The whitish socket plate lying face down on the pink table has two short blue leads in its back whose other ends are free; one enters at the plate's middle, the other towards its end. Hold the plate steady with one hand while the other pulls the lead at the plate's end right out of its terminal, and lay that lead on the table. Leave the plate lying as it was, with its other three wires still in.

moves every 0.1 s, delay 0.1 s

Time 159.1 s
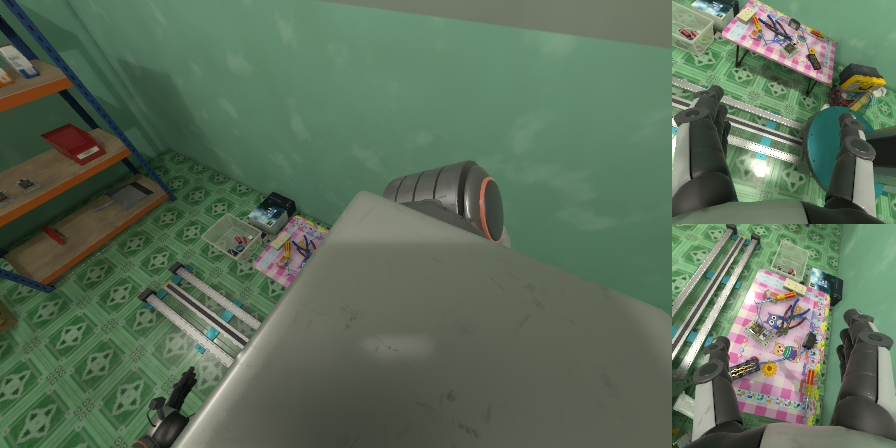C553 R508693366431563535521472593126t500425645i523574647m500574647r477574647e585628274 L416698255537557573593478471126t500576645i523426647m500426647r477426647e460643161

hold
B501500498
B502500493
B505500487
B508500480
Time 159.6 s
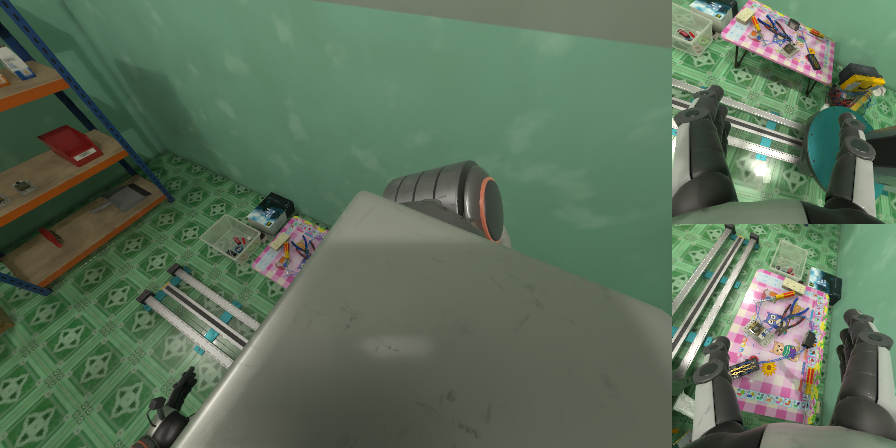C553 R508693367431563535522472593126t500425645i523574647m500574647r477574647e585628274 L416698255537557573593478471126t500576645i523426647m500426647r477426647e460643161

B510500473
B513501467
B516501461
B518501454
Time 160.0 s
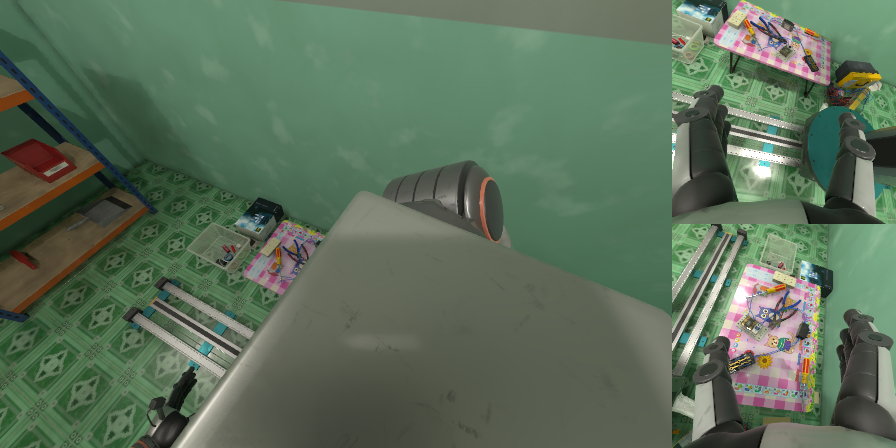C553 R508693367431563535522472593126t500425645i523574647m500574647r477574647e585628275 L416698255537557573593478471126t500576645i523426647m500426647r477426647e461643160

B521503449
B524504444
B526505439
B528507435
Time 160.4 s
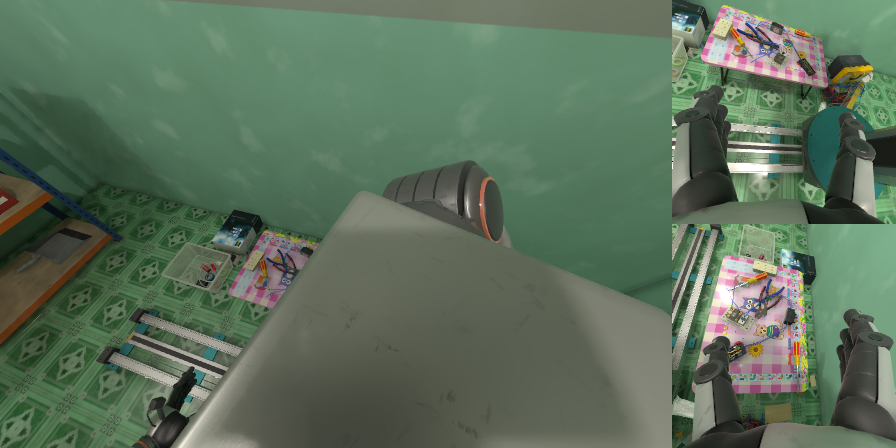C553 R508693367431563535521472593126t500425645i523574647m500574647r477574647e585628275 L416698256537557573593478471126t500576645i523426647m500426647r477426647e463643160

B531509431
B533511427
B534514424
B535517422
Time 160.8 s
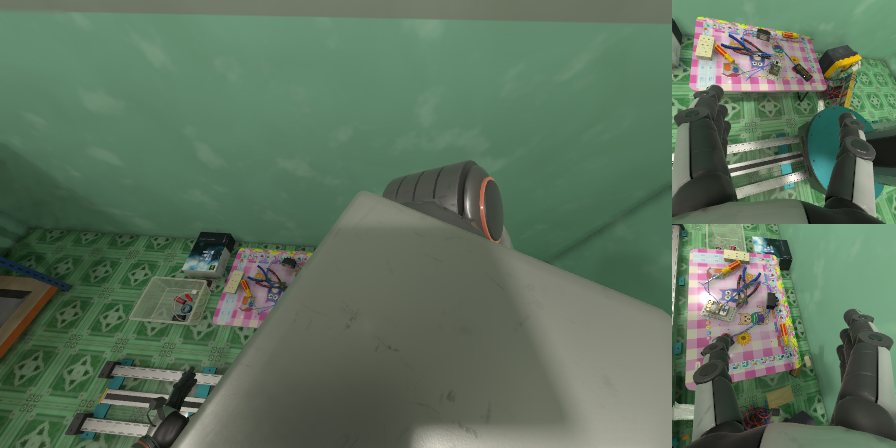C553 R508693366431563535521472593126t500425645i523574647m500574647r477574647e586628276 L416698255537557573593478471126t500576645i523426647m500426647r477426647e464643160

B536520419
B535523418
B534525417
B533527417
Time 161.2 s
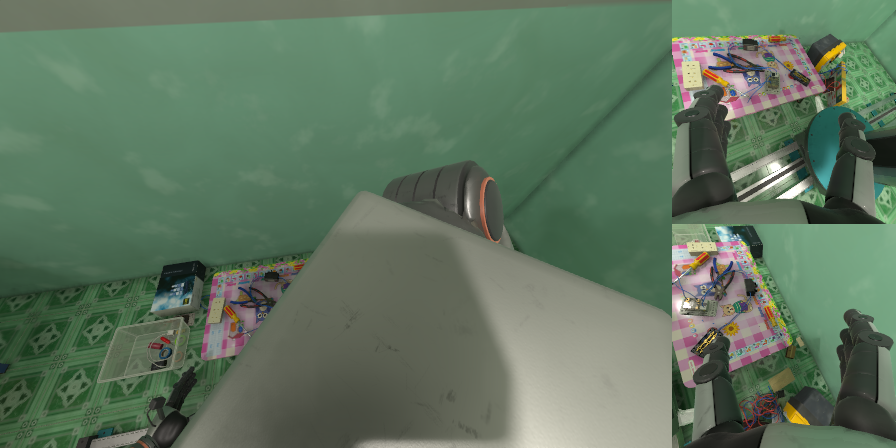C553 R509693366431563535521472594126t500425645i523574647m500574647r477574647e586628277 L416698255537557573593478471126t500576645i523426647m500426647r477426647e464643160

B531530417
B528531417
B525532418
B523532421
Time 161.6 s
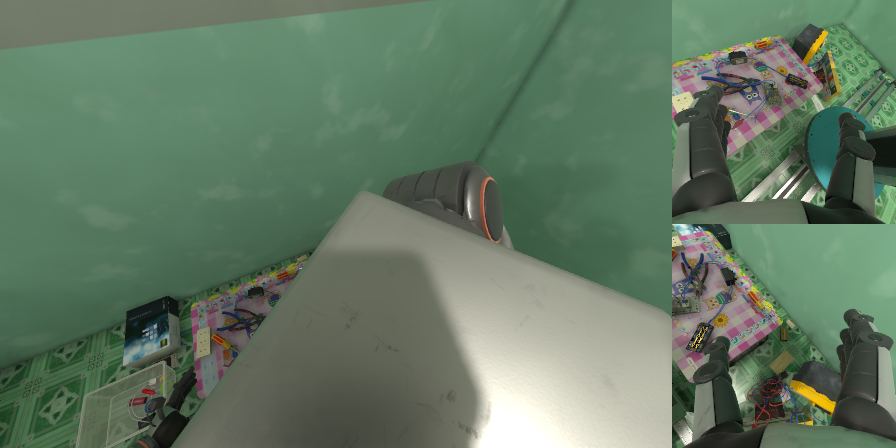C553 R509693367431563535521472593126t500425645i523574647m500574647r477574647e586628277 L416698256537557573593478470126t500576645i523426647m500426647r477426647e464643161

B520532423
B516532426
B514530429
B512528433
